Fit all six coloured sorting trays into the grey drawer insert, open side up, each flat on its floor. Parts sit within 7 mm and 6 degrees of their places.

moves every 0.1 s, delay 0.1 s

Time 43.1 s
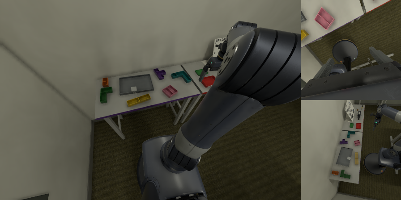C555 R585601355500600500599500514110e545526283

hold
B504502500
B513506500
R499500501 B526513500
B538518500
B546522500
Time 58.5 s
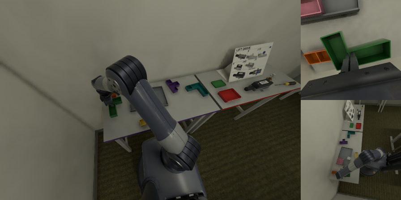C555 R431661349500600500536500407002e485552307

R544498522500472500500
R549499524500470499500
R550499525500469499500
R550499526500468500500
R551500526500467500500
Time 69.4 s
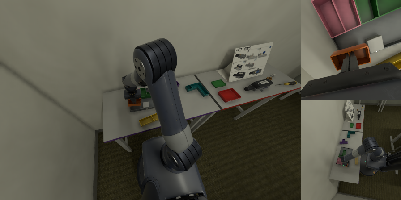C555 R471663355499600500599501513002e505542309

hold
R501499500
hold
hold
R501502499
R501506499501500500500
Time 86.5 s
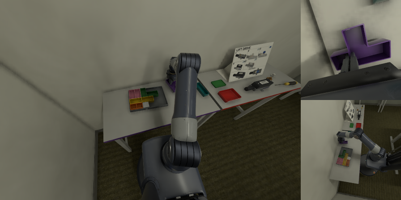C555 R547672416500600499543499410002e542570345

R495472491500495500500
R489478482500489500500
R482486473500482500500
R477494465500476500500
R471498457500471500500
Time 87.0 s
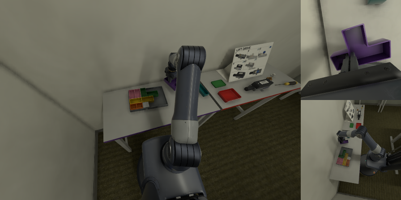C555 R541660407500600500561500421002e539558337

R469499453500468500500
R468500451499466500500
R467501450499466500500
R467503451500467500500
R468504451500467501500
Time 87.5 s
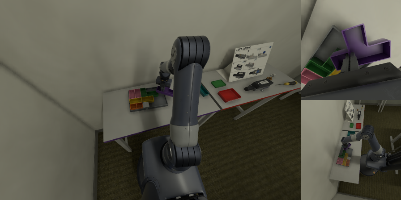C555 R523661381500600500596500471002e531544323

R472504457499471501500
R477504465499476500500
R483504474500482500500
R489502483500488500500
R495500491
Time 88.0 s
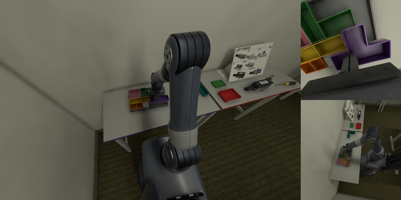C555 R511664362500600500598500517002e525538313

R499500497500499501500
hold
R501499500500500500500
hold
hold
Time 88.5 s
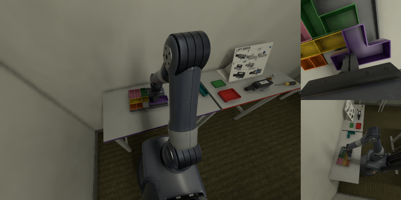C555 R510664361500600500598500520002e524537312

R500502500
R500504500
R500505499
R501507499
R501509499
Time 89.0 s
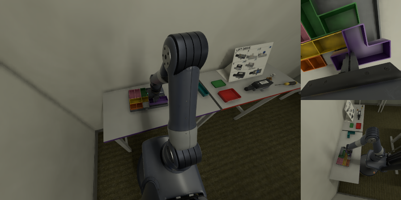C555 R510666361500600500598500520002e524538313

R501509500
R500509499
R500510499
R501511499
R501510499
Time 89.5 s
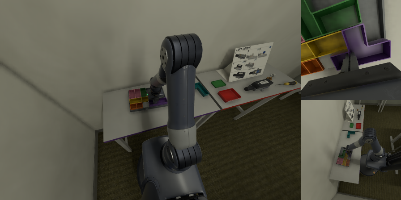C555 R510672361500600500598500520002e522541317

R500508499
R500505499
R501502500
hold
hold
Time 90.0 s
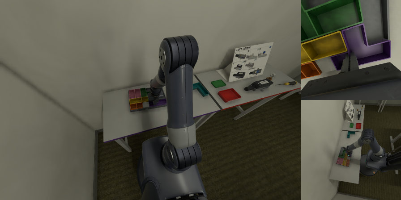C555 R510675361500600500598500520002e522543320

R500500499500500500519
hold
hold
hold
hold
hold
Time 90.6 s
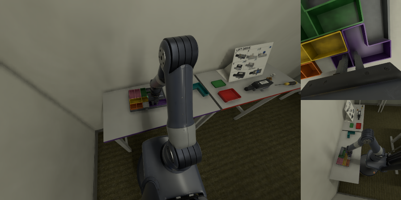C555 R510675361500600500598500520021e522543320

R500493499
R500486499
R500480499
R502478500
R510479504
R519481509500499500500
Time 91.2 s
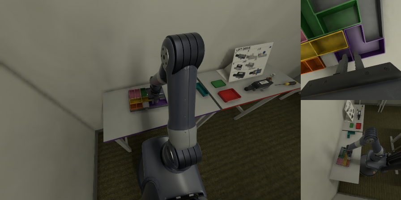C555 R510667361500600500598500520021e523539314

R530488516
R539495521500498500500
R547499524500497500500
R552499527500497500500
R554500527500497499500
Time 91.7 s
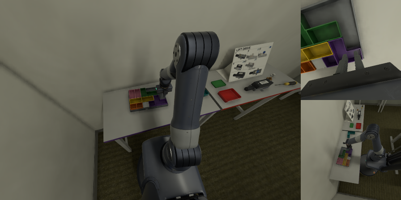C555 R527662371499600500597501523021e533539316

R555500528500497499500
R553500528500498499500
R554500528500498499500
R554500528500497499500
R554501528501497500500
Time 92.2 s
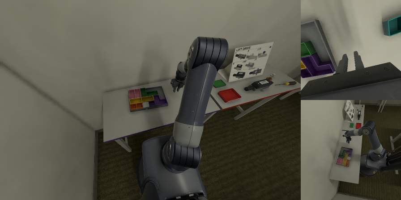C555 R556662387499600499596501528021e547547325

R553502528501497500500
R552503527500497499500
R546504523500498499500
R539504519
R528502514501499499500
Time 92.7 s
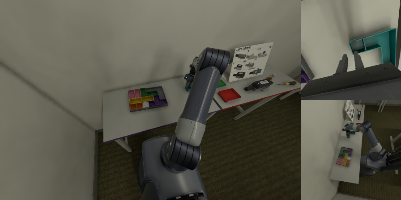C555 R585664402499600499594501533021e561561334

R518501510
R509500504500499500500
hold
hold
hold
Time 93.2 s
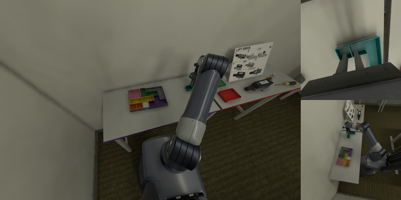C555 R594665407499600499594501535021e566567337

hold
hold
R499499500
hold
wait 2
R500506499
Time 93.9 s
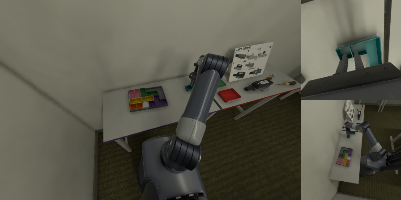C555 R593664407500600500594501535021e566567337

R500513499
R500518499
R500519499
R500517499
R500512500
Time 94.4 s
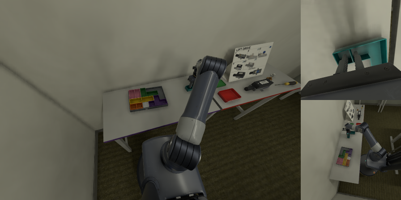C555 R593673407500600499594501535021e566571339

R499507499
R499503499
R500500499
hold
R500499499500500500479
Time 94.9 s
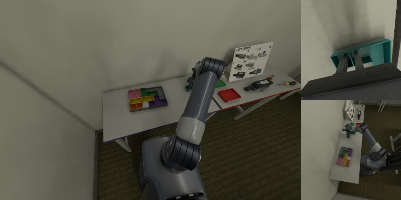C555 R593676407500600499594501535021e567573340

hold
hold
hold
hold
hold
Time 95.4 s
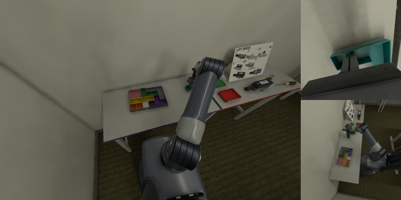C555 R593676407500600499594501535002e567573340

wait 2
R499491499
R499483499
R499475499
R498472499
R491472499
R480478497500501500500
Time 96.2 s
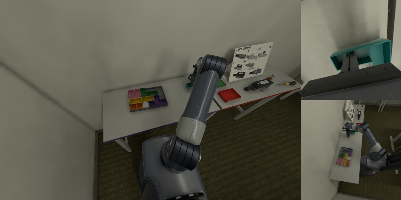C555 R593667407499600500594501535002e566568338

R468486496500502500500
R458493495500502500500
R450498494500502500500
R444499494500503500500
R442499494500503500500
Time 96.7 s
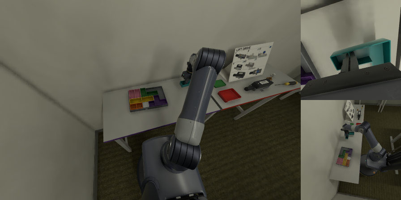C555 R574660405500600500595500532002e555559335

R443499494500502500500
R441499493500502501500
R442499493500503501500
R442499494500503500500
R442501494500503500500
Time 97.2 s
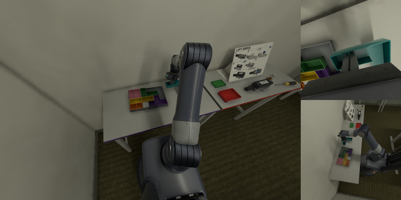C555 R542660402500600500596500527002e540553332

R443503494500503501500
R445504494500503501500
R451505494
R459504495500502500500
R470503497
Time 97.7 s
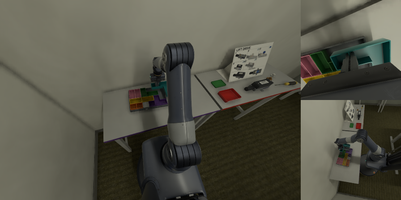C555 R512662398500600499598500522002e525553332

R480502498
R490500498
hold
hold
hold
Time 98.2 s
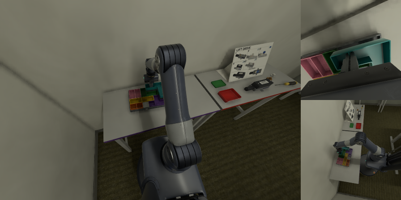C555 R501664397500600499598500520002e519555332

hold
hold
R503499499
hold
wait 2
R501501499
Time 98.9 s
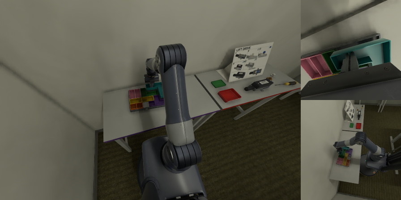C555 R502664397500600499598500520002e520555332

R501503499
R501506499
R500507499
R500508499
R501508499
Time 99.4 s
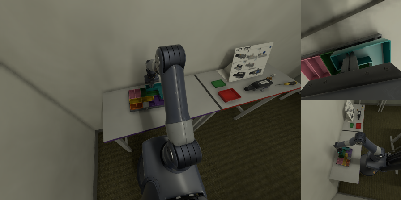C555 R502667397500600499598500520002e520556333

R501509499
R501510499
R501510499
R501510499
R501507499
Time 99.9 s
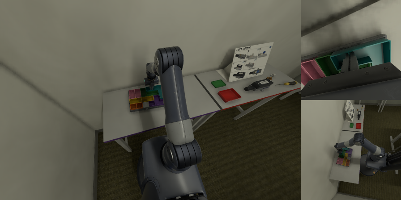C555 R502673397500600499598500520002e519559335

R501505499
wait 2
R500500499
hold
R500500499500500500519
hold
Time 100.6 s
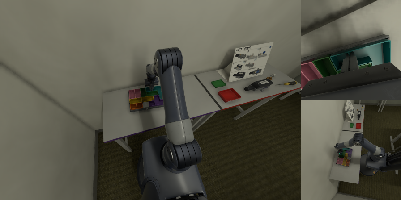C555 R502675397500600499598500520002e519560336

hold
hold
R501497499
R501490499
R501482499
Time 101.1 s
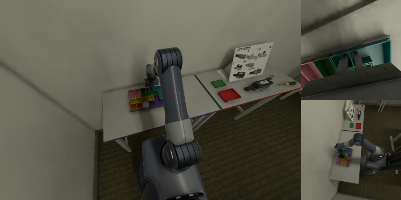C555 R502675397500600499598500520021e519560336

R501473499
R501467498500500500513
R502464494
R502465490
R502469486
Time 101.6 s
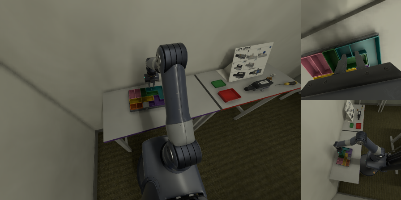C555 R503660396500600499598500520030e520552330

R502477484
R502486490
hold
hold
R501500499
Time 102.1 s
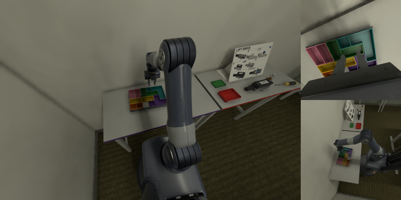C555 R503650391500600499598500520034e522546323

hold
hold
hold
hold
R500499499
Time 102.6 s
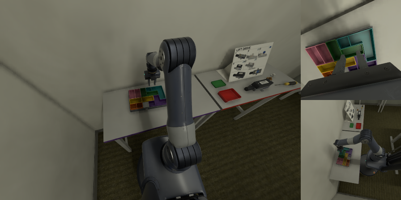C555 R503650391500600499598500520034e522546323

hold
hold
hold
hold
hold
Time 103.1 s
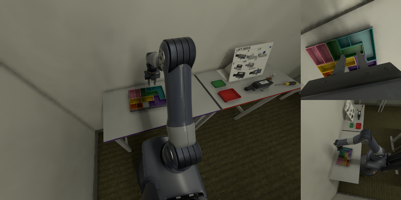C555 R503650391500600499598500520034e522546323

done
